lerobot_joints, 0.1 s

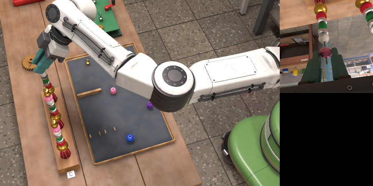R joints 2 95 83 68 -57 -79 -62, 936 -391 215, 63 -11 -77, 16 99 0, 23. Torso joints 387. Base. Camera 996 369 1095, -26 -50 -83, -89 46 0
{"j1.pos": 2.1, "j2.pos": 95.1, "j3.pos": 83.1, "j4.pos": 67.7, "j5.pos": -57.3, "j6.pos": -78.5, "j7.pos": -61.8, "grip.pos": 25, "t1.pos": 387.2, "forward.pos": 0.0, "left.pos": 0.0, "turn_left.pos": 0.0}

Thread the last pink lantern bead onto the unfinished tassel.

{"j1.pos": 2.1, "j2.pos": 95.1, "j3.pos": 84.9, "j4.pos": 67.8, "j5.pos": -57.9, "j6.pos": -77.2, "j7.pos": -62.8, "grip.pos": 36, "t1.pos": 385.9, "forward.pos": -0.1, "left.pos": 0.0, "turn_left.pos": 0.0}
